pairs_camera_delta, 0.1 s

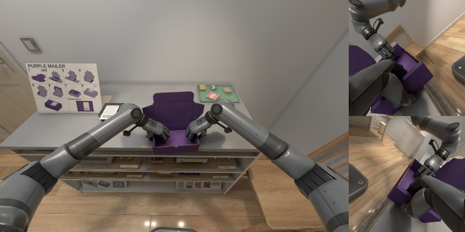R 109 119 681, 1 70 71, -100 6 -5, 9, tips 17 36 122, 25 61 124, 6 61 123, -14 62 120. L -83 128 695, 5 70 72, -100 -1 8, 44, tips 17 -16 124, 26 -76 125, 6 -77 124, -15 -77 121. Base. Camera 1451, 0 -71 -71

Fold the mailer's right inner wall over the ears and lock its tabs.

R: position x=+2 y=-2 z=+4 rotation rx=+0.0 ry=+0.1 rz=+0.0 grip=-8 thumb thumb_x=+3 thumb_y=+18 thumb_z=-8 index index_x=-1 index_y=-14 index_z=-5 middle middle_x=+0 middle_y=-5 middle_z=-2 ring ring_x=+0 ring_y=-1 ring_z=+0 | L: position x=+0 y=+14 z=+12 rotation rx=-0.3 ry=-0.3 rz=+0.6 grip=-15 thumb thumb_x=+2 thumb_y=-12 thumb_z=-1 index index_x=-1 index_y=+7 index_z=+0 middle middle_x=+0 middle_y=+0 middle_z=+0 ring ring_x=+0 ring_y=+0 ring_z=+0 | base forward=+0 left=+0 turn_left=+0.0
